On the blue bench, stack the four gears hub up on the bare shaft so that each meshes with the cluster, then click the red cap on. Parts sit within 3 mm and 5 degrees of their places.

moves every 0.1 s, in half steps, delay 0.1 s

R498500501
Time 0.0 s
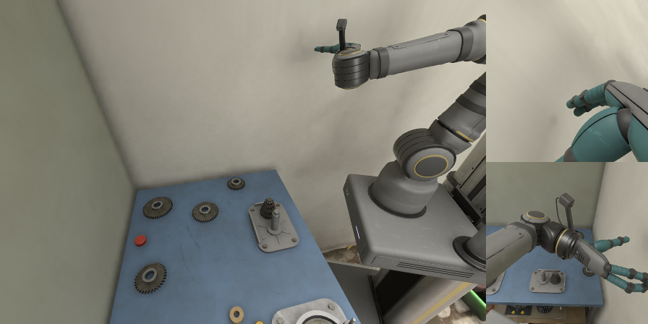C538 R564532421466505594594501534081t513490603i518589604m503590605e631520355

Rm500499500
Ri498500500m500484499
Ri496500500m500463488
R500500502i496500500m501453468
Ri497500500m502465463
hold
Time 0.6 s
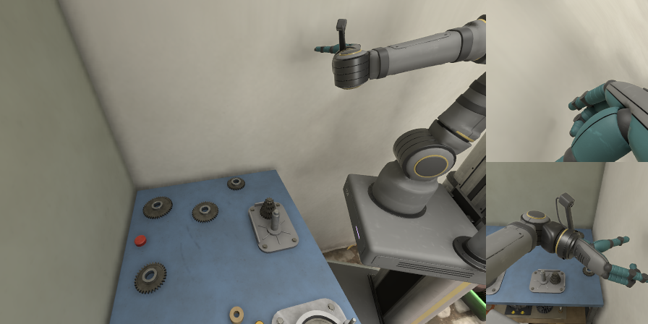C538 R564532421466505594594501534065t513490603i514589604m504545584e631520355

hold
Rm500499494
Rm500500496
Rm500500497 B501500505
B503500517
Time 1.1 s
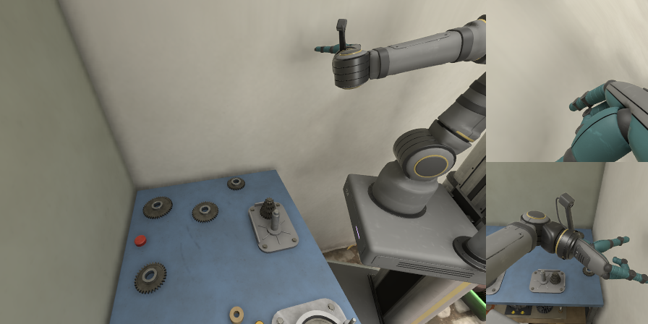C538 R563532420465505594594501535061t513489603i513589604m505536563e631520355

B506501532
B508501547
B510501559
B512501567
B513501570
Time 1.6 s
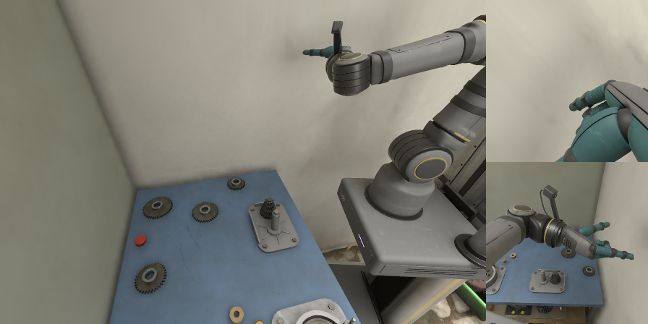C538 R549532408449505586586501551061t513489603i513589604m505536563e626520356

B512501569
B511502563
B509501553
B507501540
B504500525
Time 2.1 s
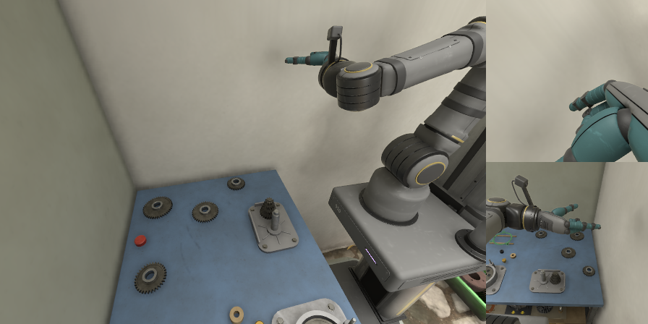C538 R535532392433505574574501567061t513489603i513589604m505536563e622520357

hold
hold
hold
hold
hold
R491504502499500498500
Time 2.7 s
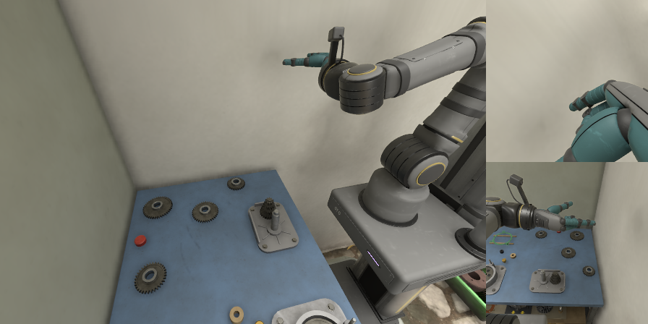C538 R533532389431505572572501569061t513489603i513589604m505536563e621520357

R474516504498496491500
R444540511494492480500e461488484
R413572518489486467500e436484476
R390610529484482455500e411484475
R382644540475478449500e392490487
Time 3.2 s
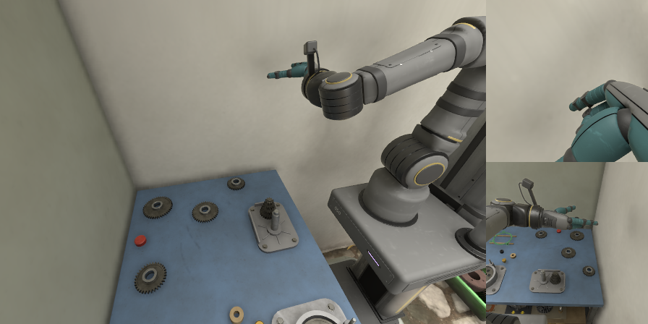C538 R519545392428522566566493574061t513489603i513589604m505536563e610517353

R387672549467476449500e383496501
R403686551460476451500
R427682548458478459500
R449660539460482468500
R469620527468488478500e441518531
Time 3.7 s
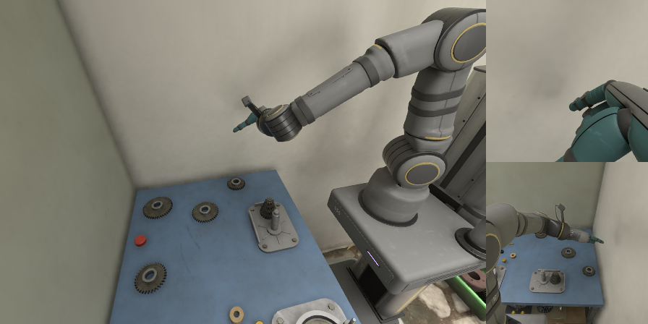C538 R500582401433559545552493585061t513489603i513589604m505536563e588517355

R484572515479492487500e467512525
R494532507
R498508501
hold
hold
hold
